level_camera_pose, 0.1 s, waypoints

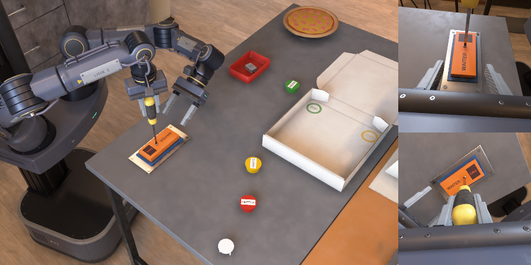R -181 895 919, 0 100 -1, -94 0 -34, 29. L -118 998 990, -54 57 -61, -75 0 66, 69. Camera 1085, -3 74 68, 100 4 0
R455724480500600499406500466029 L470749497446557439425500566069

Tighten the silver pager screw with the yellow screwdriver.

R455724480500600500421500561000 L470749498446558439425499566069
